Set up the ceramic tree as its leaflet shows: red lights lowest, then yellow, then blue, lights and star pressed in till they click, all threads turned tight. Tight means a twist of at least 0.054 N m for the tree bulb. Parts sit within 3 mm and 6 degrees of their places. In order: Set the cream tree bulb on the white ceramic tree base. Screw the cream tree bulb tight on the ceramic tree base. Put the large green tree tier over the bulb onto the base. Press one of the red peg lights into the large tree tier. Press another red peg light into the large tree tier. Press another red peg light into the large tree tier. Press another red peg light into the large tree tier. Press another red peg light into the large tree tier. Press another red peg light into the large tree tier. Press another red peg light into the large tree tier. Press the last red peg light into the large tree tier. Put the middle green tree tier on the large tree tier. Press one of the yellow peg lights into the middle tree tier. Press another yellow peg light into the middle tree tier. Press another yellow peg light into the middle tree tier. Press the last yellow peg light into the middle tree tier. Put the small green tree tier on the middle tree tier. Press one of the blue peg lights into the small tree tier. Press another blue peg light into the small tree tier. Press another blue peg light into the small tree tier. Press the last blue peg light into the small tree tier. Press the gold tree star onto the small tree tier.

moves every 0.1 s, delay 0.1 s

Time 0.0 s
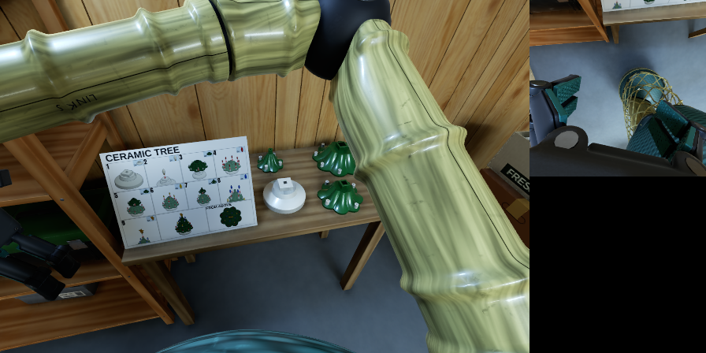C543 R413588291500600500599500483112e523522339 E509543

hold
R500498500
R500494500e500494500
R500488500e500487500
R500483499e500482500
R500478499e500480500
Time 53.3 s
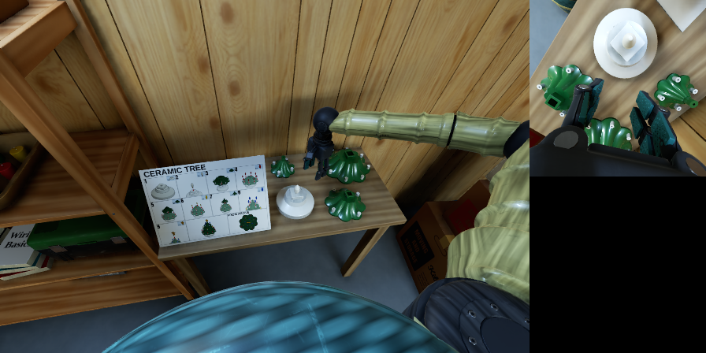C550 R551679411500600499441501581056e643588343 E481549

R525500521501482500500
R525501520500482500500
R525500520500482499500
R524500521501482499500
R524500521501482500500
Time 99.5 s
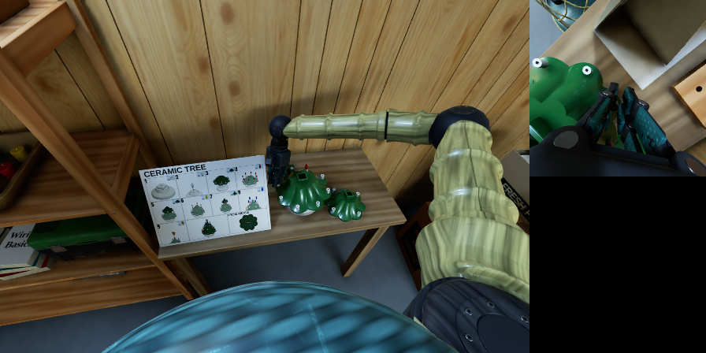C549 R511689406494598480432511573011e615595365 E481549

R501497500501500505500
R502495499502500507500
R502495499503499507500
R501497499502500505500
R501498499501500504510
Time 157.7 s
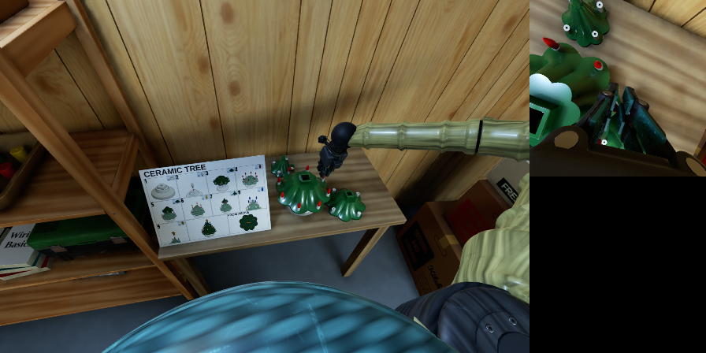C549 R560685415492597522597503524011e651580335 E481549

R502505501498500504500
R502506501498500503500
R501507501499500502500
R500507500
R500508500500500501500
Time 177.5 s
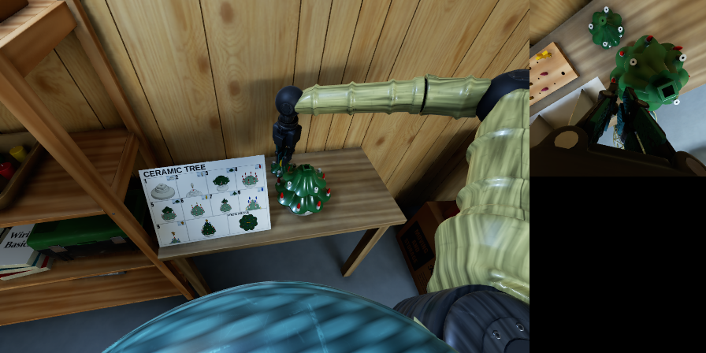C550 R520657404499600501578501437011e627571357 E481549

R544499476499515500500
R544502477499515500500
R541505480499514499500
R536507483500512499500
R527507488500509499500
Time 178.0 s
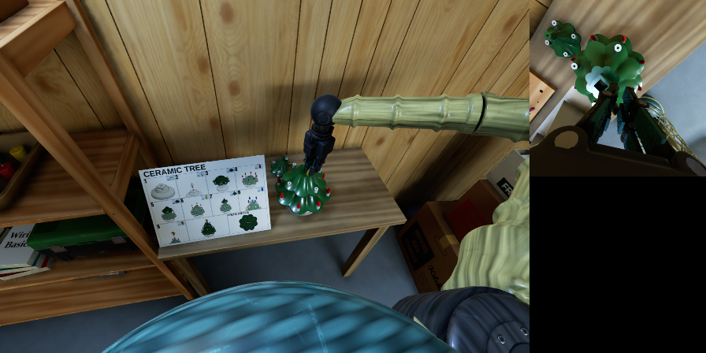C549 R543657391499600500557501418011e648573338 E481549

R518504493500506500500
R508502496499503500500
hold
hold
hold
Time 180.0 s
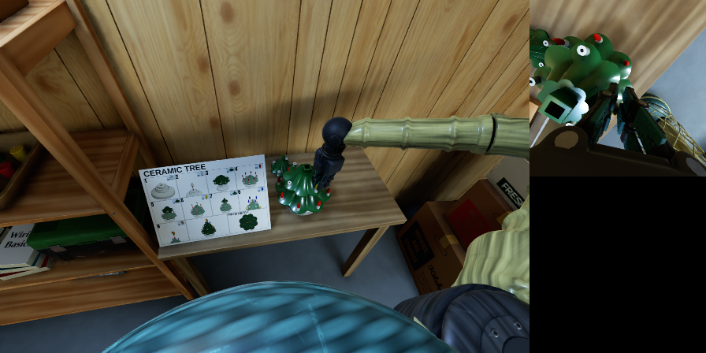C549 R551671387499600502549502413011e653578333 E481549

hold
R499505501
hold
hold
hold
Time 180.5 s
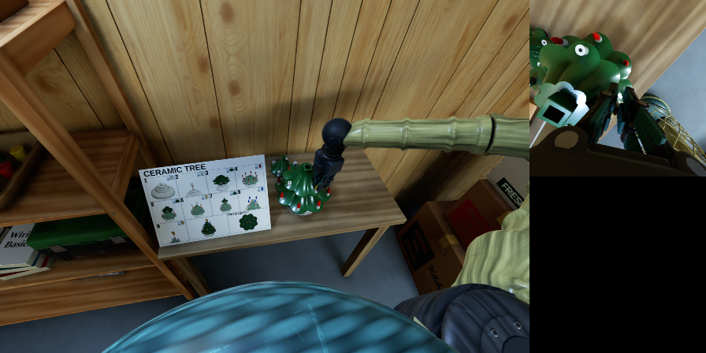C549 R551671387499600502549502413011e653578333 E481549

R499502501
R499500501500500499500
R499500501499500499500
R500500500499500499510
R500501500500500499507
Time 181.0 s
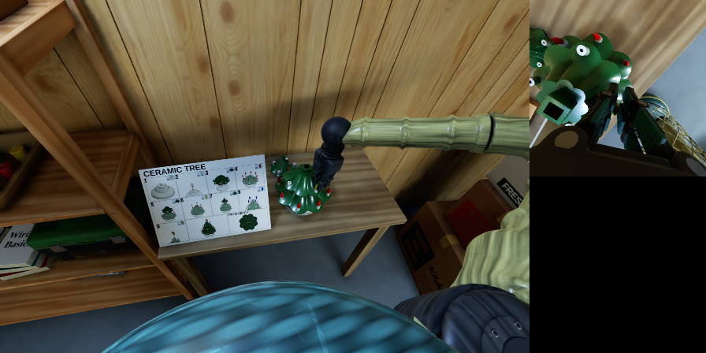C550 R550671387499600500549501413011e652577333 E481549

hold
hold
R499499499
hold
hold
hold
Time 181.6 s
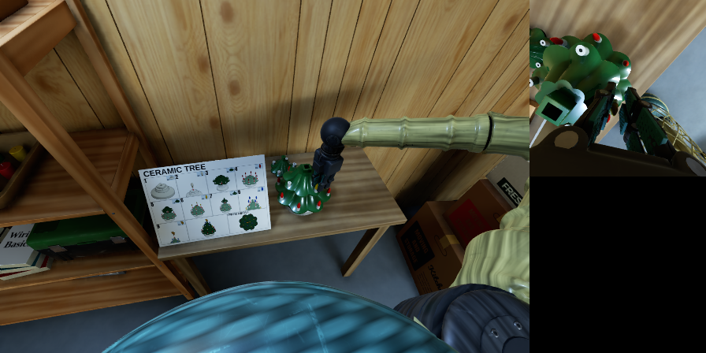C550 R550671386500600501549500413018e652577333 E481549

R500489500
R498477501500500500506
R490470505500496500500
R480469512500491499500
R469476520500488499500e476491528
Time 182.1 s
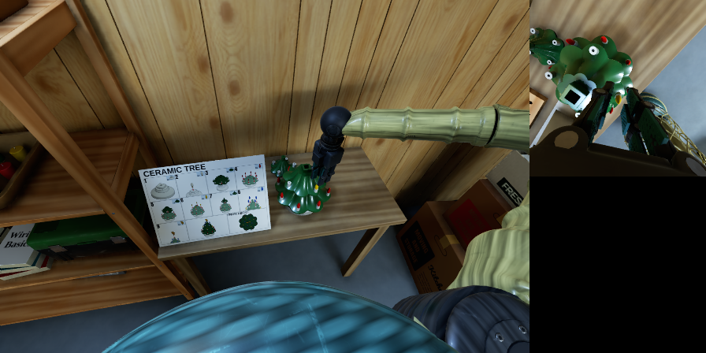C549 R548661388500600501553501415024e652575334 E481549

R461486525500487499500e467493536
R458495527501486499500e462494538
R457500528501486499500e460495537
R457503528501487500500e458496535
R457505527501487500500e459497532
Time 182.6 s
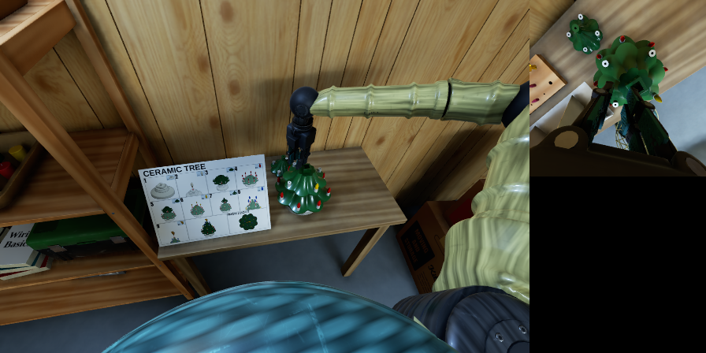C550 R527656403502600501572500431024e634571352 E481549

R457507527501487500500e457500530
R457508527502487500500e458503527
R458509526502487500500
R458509526502486500500
R457512526503486500500
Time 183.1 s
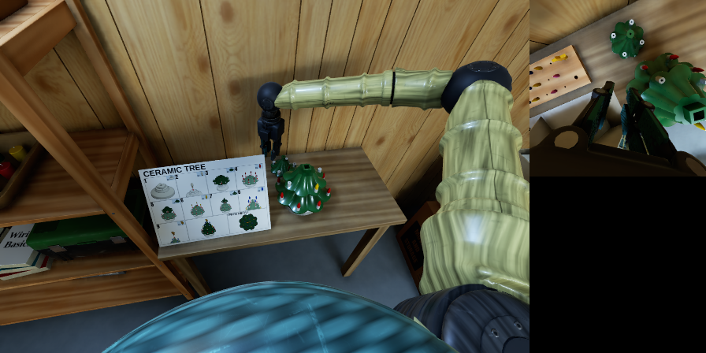C550 R503660418502600503587500451024e611571368 E481549

R457515525503487499500
R458518522503487499500
R459521520504487499500
R459524518505487500500e460517512
R459526516506487500500
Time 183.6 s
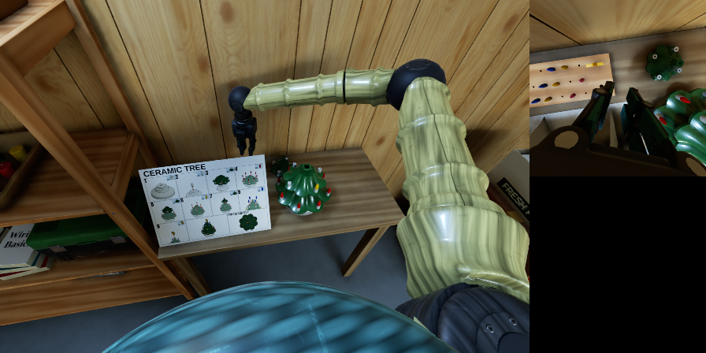C550 R480670431503600508597499475024e585575379 E481549

R459527515506487500500
R459527514506487500500
R459527514506487500500
R460527514507487500500
R463525513506488501500
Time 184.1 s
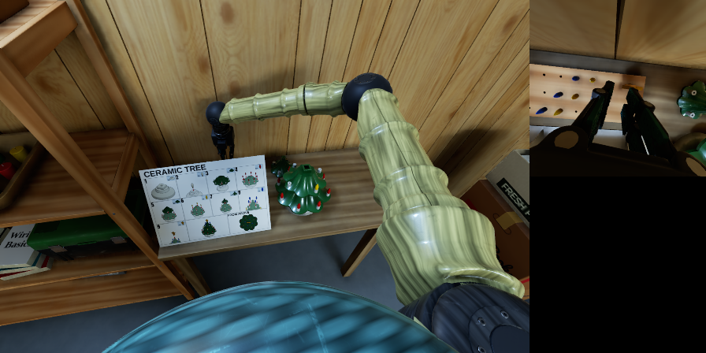C550 R457685439500598517600500500024e562584383 E481549

R468522511505490501500
R477516508504492501500
R485511505503494501500
R493505504
hold
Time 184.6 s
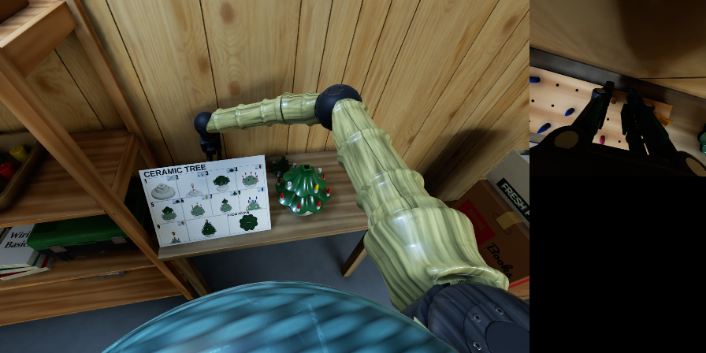C550 R444694444496597523599500515024e546592383 E481549

hold
R501500500501500500500
Re502504500
hold
R500500499
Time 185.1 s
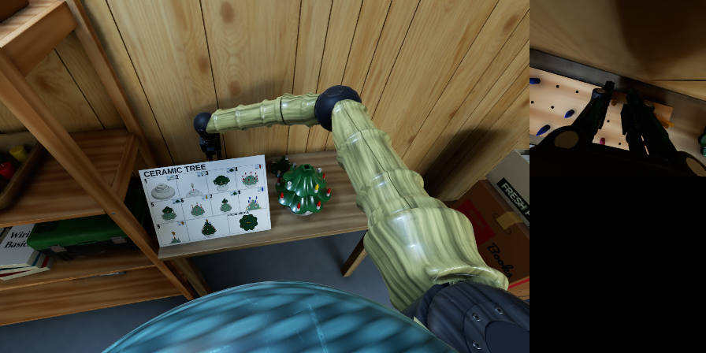C549 R444694444496597524599500515024e546592383 E481549

R500501499
R500509499
R500518499
R500520500
R500516501
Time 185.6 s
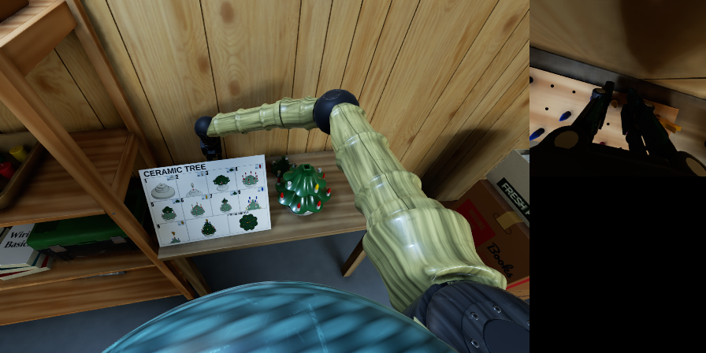C550 R444700444496597524599500515024e545595383 E481549

R500508500
hold
hold
R499500499500500500476
hold
hold
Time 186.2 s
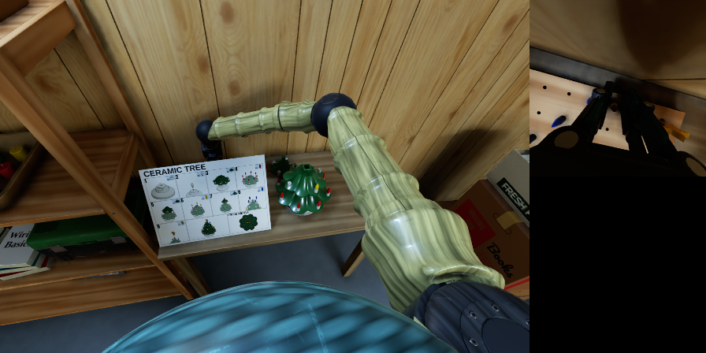C550 R444703444496597524599500515024e544597383 E481549

hold
hold
hold
hold
hold
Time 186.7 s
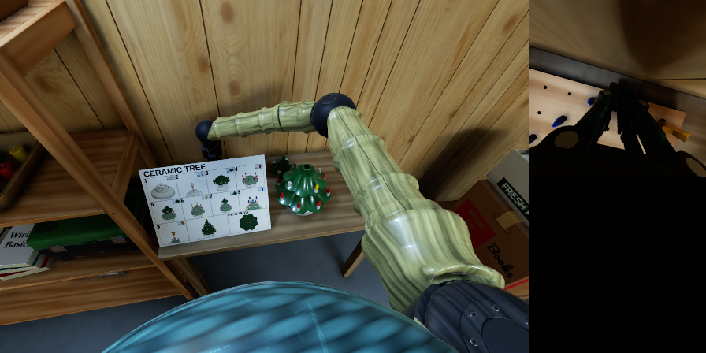C550 R444703444496597524599500515011e544597383 E481549

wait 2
R500489500
R502477500
R508467498499500500500
R516463496
R529466493499499500500
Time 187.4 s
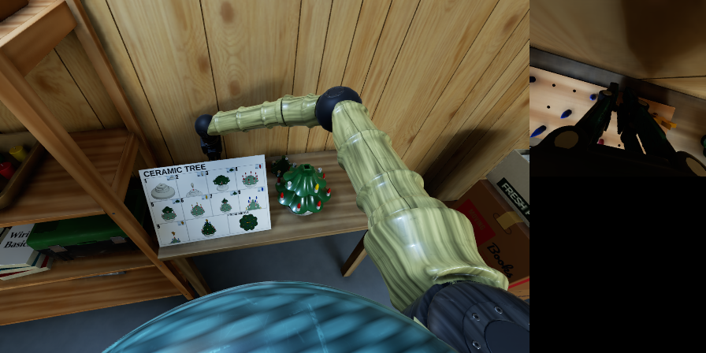C550 R445694444496597524599500515011e548591383 E481549

R540471490499498500500e546480499
R545476489498498500500e551486496
R546479489
R547480488498499499500
R547480488
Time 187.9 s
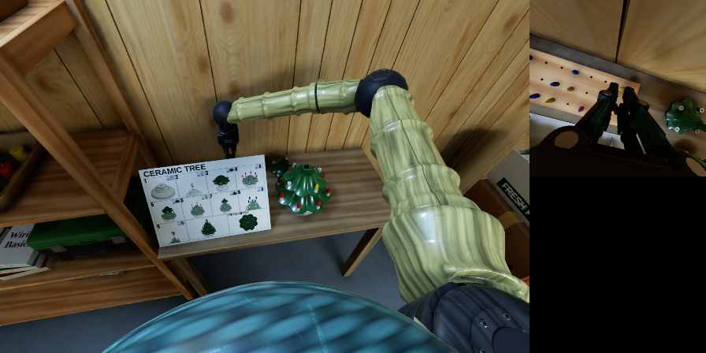C550 R465679438495597523598501518011e572581382 E481549

R547480488499498499500
R548481487e547489485
R548482488499499500500e549491482
R548482488498499500500e548493480
R548481487
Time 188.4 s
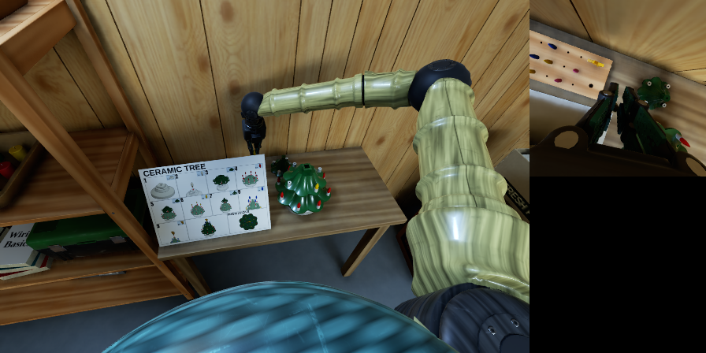C550 R491668431495597522598500521011e599573374 E481549

R547483486499499499500
R547484486500499499500
R548485486
R549487485500499500500
R549490484e543503467
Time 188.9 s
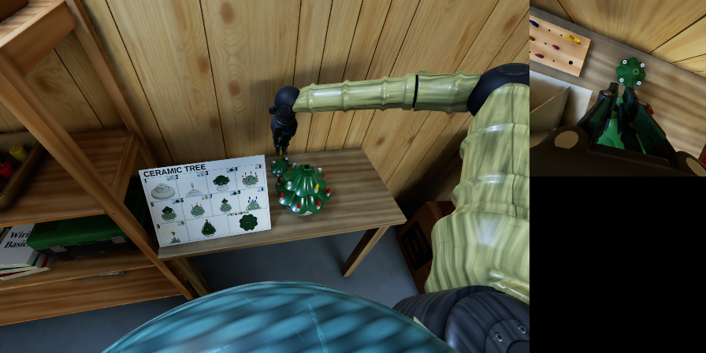C550 R517659424495598522598500522011e623569360 E481549

R549495484500499500500e543506464
R549500484501499500500e540507463
R545502485e536508464
R539503486501500500500
R529503490
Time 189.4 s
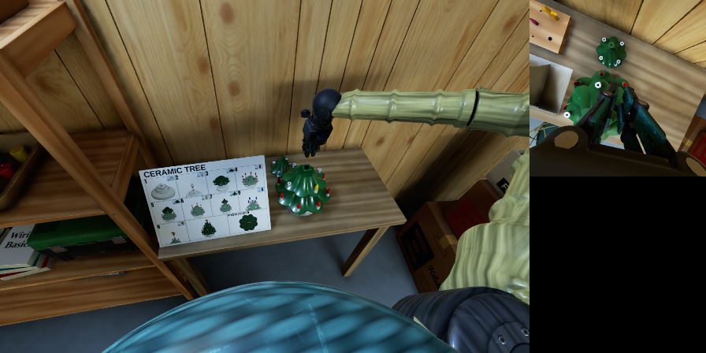C549 R543657415494597523597501524011e646572340 E481549

R519501493
R509500497
R502500499
hold
hold
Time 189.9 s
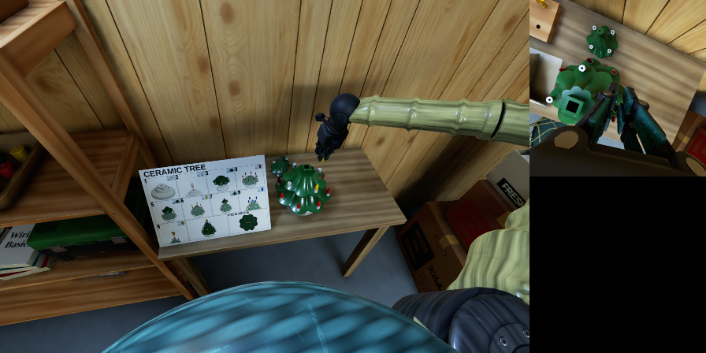C550 R553658412494597523597500524011e653574332 E481549

R499503500
R499508499
R500512499
R500514499
R500514499
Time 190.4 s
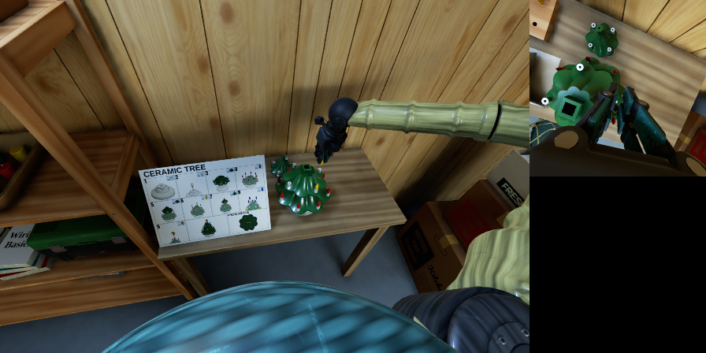C550 R553662412494597523597500524011e652574333 E481549

R499512500
R499509500
R500507500
R500505499
R500505500
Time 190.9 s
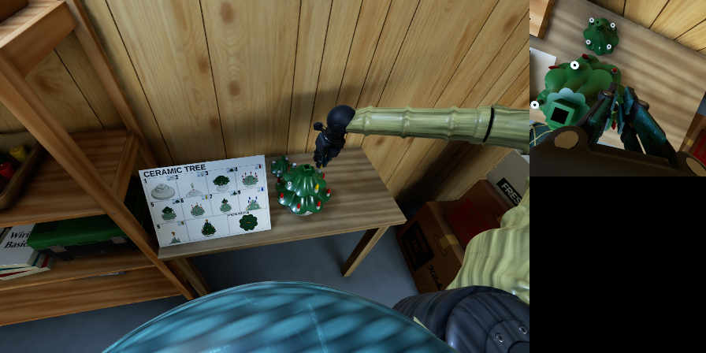C550 R553667412494597523597501524011e651575334 E481549

R500507500500499501500
R500508500499500501500
R500509500499500501500
R499509499
R500507499
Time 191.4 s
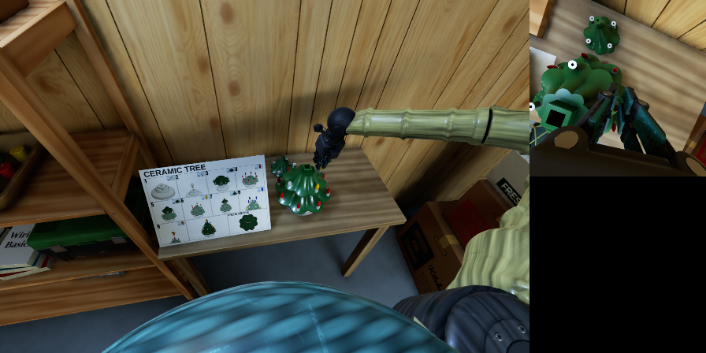C549 R553670412492597522597502524011e651576334 E481549

hold
hold
R499502499500500499500
R499500499501500499500
R499500499501500499500
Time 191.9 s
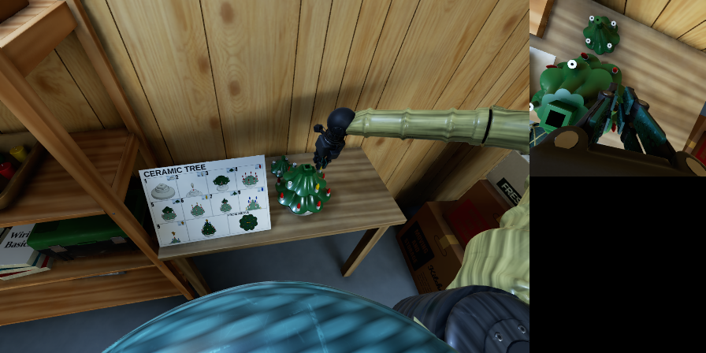C549 R553670412493597523597501524011e651576334 E481549

R499500499501500499510
R499500499500500499506
hold
hold
hold
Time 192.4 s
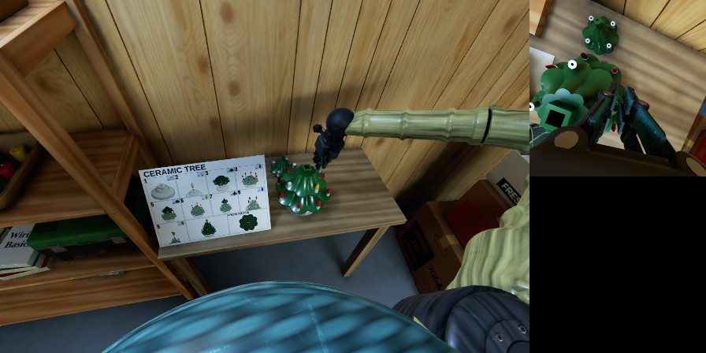C550 R553669412494597524597500524011e651576334 E481549

hold
hold
hold
R499489500
R497477500500500500507
R487472503498500499500e493494508
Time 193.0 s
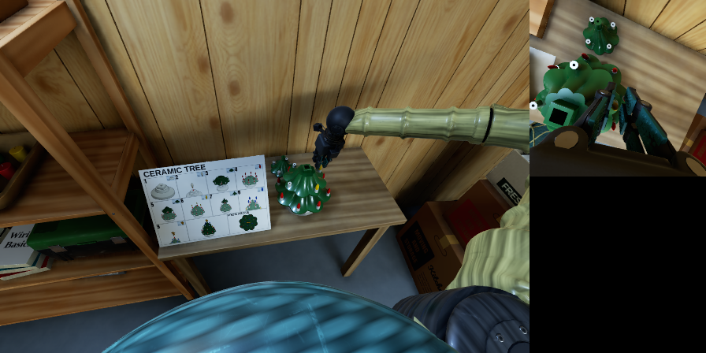C550 R553667412494597523597500524017e651575334 E481549

R474474507495500498500e480492523
R460485512494500498500
R452497513493500498500
R450504513493501498500
R450507512494501499500
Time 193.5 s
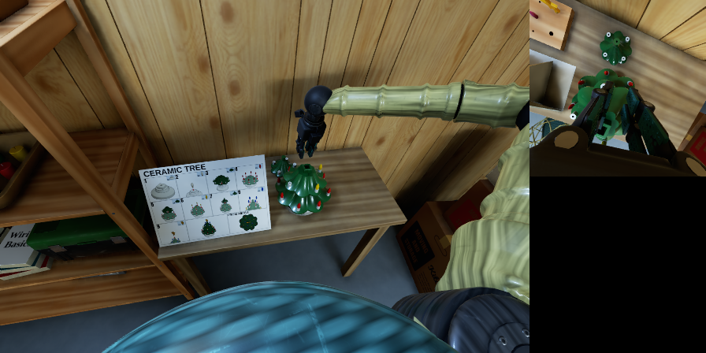C550 R535658417497599514597500524024e639570347 E481549

R450510511495500499500e454502535
R451512510496500499500e453504532
R451514510496500499500e451504530
R451515509496501499500e452508527
R451515507497501500500
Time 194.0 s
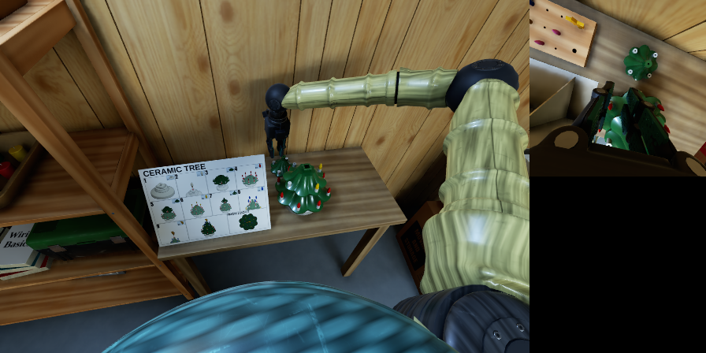C550 R508665423500600504597500523024e612570367 E481549

R451517504498501500500
R451518501499501500500
R451518498500501500500
R452518496500501500500
R452518495500502500500e457514511
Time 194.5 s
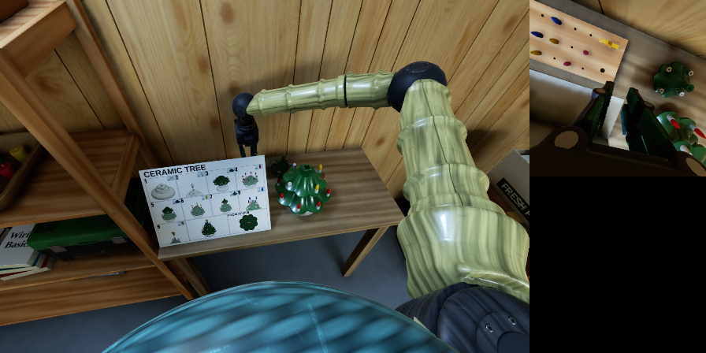C550 R481675425500600500598500521024e586576379 E481549

R452518495e459516508
R452519495501501501500
R452517495501502501500
R452518494
R451518494501501500500
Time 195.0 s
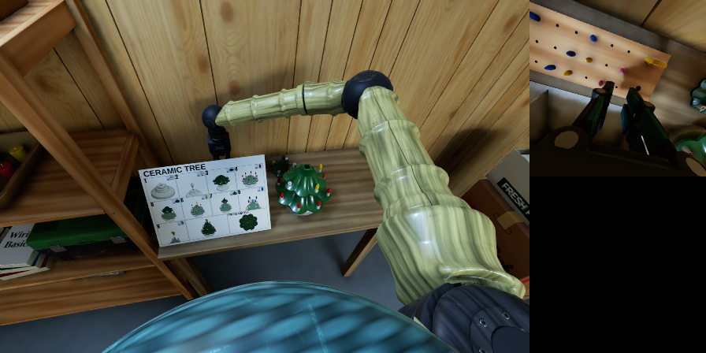C550 R454685422500600499598500518024e562583383 E481549

R453518495501501500500
R456517495501501501500
R461515495501501501500
R471511496
R481507498501501500500
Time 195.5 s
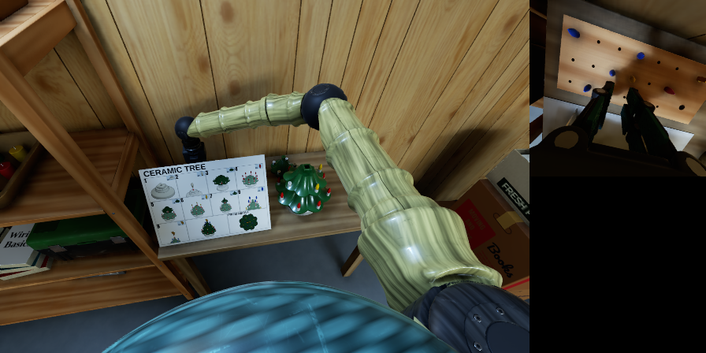C550 R430694420500600499599500516024e537591383 E481549

R491502500
hold
hold
hold
R500510500
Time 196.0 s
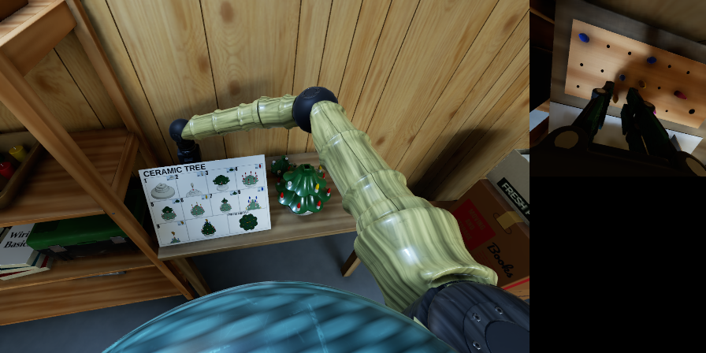C550 R427695420500600500599500515024e531592382 E481549

R500519500
R500521500
R500516500500500501500
R501508500
hold
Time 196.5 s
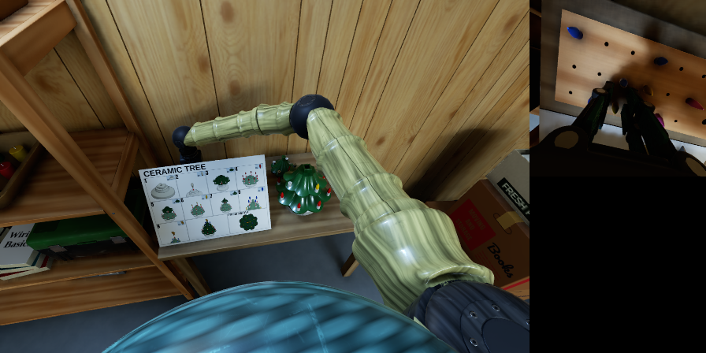C550 R427704420500600500599500515024e530597381 E481549

hold
R500500499500500500476
hold
R500500500
hold
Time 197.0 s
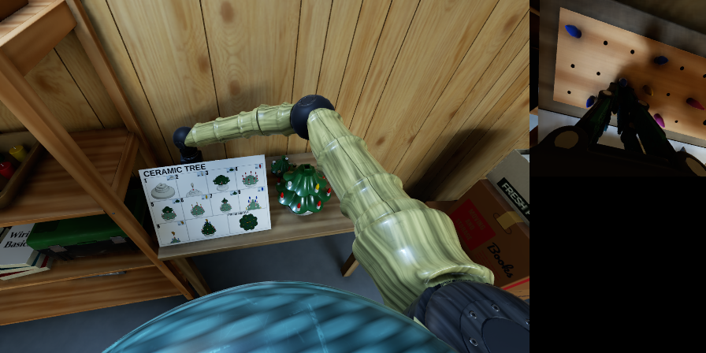C550 R427704420500600500599500515011e530597381 E481549

hold
hold
R500489499
R501476500
R509465502500504500500e514482505
R518461502500507500500e526478505
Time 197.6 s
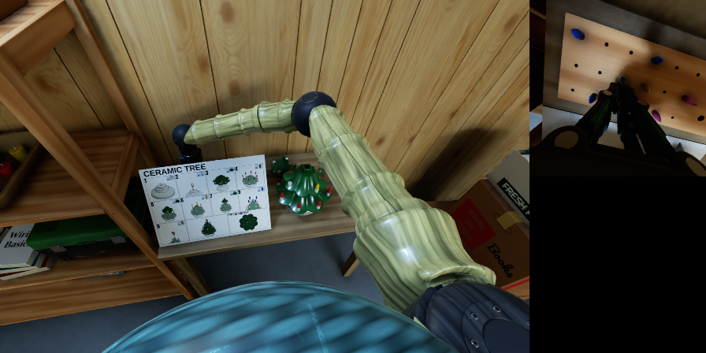C550 R428699420499600500599501515011e532594382 E481549

R532466504499510500500e535477505
R542472506499512499500e543480503
R548477507499513499500
R549478508499513500500
R550480507499513500500
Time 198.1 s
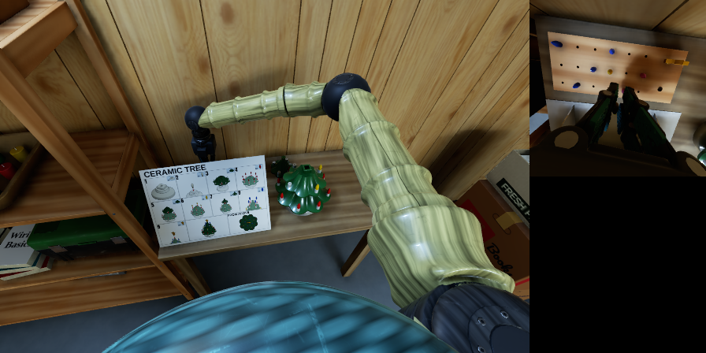C550 R445683422500600501600500496011e552584384 E481549

R551481507499513499500
R551482506499513499500
R551482506500513499500
R551483504500513499500
R551483503499513500500e547492487
